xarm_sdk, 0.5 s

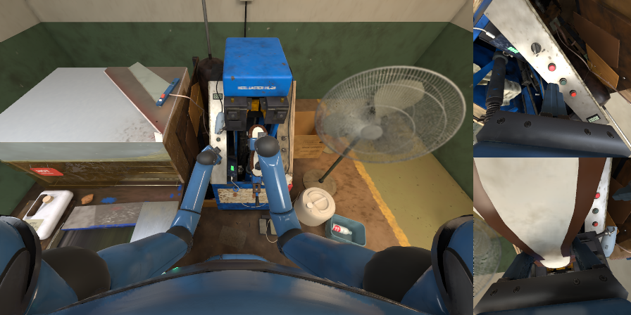R 610 -102 1060, 70 -1 -71, 0 100 -1, 76. L 668 116 909, 72 -5 -69, 54 67 51, 0. Head 0 54. Camera 103 0 1645, 58 0 -81, 0 -100 0
right.set_servo_cartesian([609.9, -102.2, 1059.8, -179.4, 44.8, -179.7])
right.set_gripper_position(684)
left.set_servo_cartesian([668.2, 116.0, 909.2, 143.8, 30.6, 120.4])
left.set_gripper_position(0)
head.move(0.0, 54.3)

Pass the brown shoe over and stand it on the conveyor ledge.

right.set_servo_cartesian([608.4, -102.3, 1061.4, -179.4, 44.9, -179.7])
right.set_gripper_position(515)
left.set_servo_cartesian([668.4, 116.0, 909.0, 143.8, 30.6, 120.4])
head.move(0.1, 54.4)
